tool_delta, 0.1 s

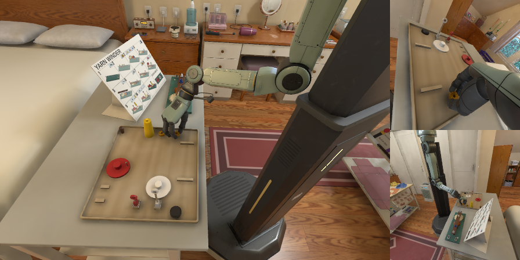R -52 596 580, 0 100 0, -73 0 -69, 17, tips 19 37 148, 31 72 150, 7 75 150, -13 48 74. Base. Camera 630, 4 70 71, 100 -5 0

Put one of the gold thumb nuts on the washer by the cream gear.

R500500486500500500485t503522493i498487495m500488495r500501497 B500500500
